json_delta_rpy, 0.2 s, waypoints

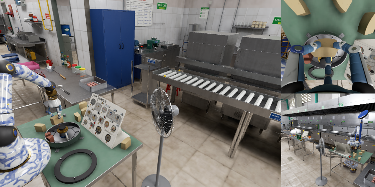R 322 353 157, 0 1 -100, 96 -28 0, 42, tips 0 -30 146, 22 11 146, -28 16 147. Base. Camera 275 -875 880, 50 74 -44, 84 -55 3

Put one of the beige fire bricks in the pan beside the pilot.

{"arm": {"position": {"x": -0.7, "y": -0.3, "z": -1.8}, "rotation": {"roll": -0.7, "pitch": 1.5, "yaw": -2.0}, "grip": 0.19, "thumb": {"thumb_x": 0.0, "thumb_y": 2.3, "thumb_z": -0.8}, "index": {"index_x": -10.3, "index_y": 1.8, "index_z": -2.7}, "middle": {"middle_x": 15.0, "middle_y": -7.6, "middle_z": -5.6}}, "base": {"forward": 0.0, "left": -0.1, "turn_left": 0.0}}
